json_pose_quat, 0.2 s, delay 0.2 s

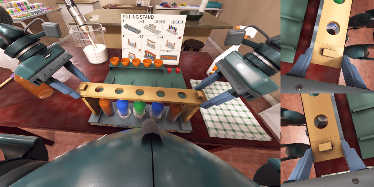R 301 -167 173, 0 46 -89, 100 -1 0, 56. L 301 218 176, 0 -49 -87, -100 0 0, 56. Base. Head 5 50. Camera 106 7 395, 64 6 -76, 9 -100 0
{"right": {"position": [0.301, -0.167, 0.173], "rotation": [0.166, -0.689, -0.685, -0.168], "gripper": 0.056}, "left": {"position": [0.301, 0.218, 0.176], "rotation": [0.178, 0.684, -0.685, 0.177], "gripper": 0.056}, "base": [0.000, 0.000, 0.000], "head": [0.087, 0.868]}

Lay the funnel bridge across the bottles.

{"right": {"position": [0.301, -0.164, 0.171], "rotation": [0.169, -0.687, -0.685, -0.171], "gripper": 0.050}, "left": {"position": [0.301, 0.216, 0.173], "rotation": [0.181, 0.682, -0.686, 0.177], "gripper": 0.050}}
